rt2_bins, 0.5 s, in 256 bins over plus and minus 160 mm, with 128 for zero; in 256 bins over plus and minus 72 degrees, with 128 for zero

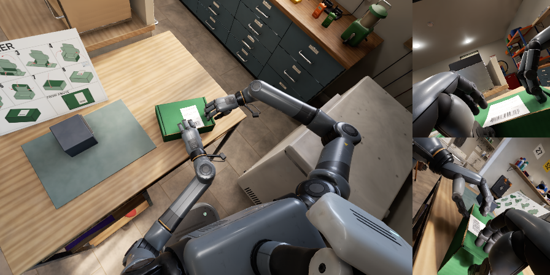R 533 -175 880, 4 35 -93, 10 93 36, 30, tips 17 24 124, 26 70 125, 6 70 125, -15 70 121. L 506 -52 889, 73 -13 -67, -69 -23 -69, 30, tips 17 -24 124, 26 -70 124, 6 -70 124, -15 -70 121. Base. Camera 172 162 1645, 32 -32 -89, -35 -91 20

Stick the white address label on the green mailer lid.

0 128 128 128 128 128 128 176 128 128 128 128 128 128 128 128 128 128 128 128 131 128 135 128 128 128 175 128 128 128 128 128 128 128 128 128 128 128 128 128 128 128
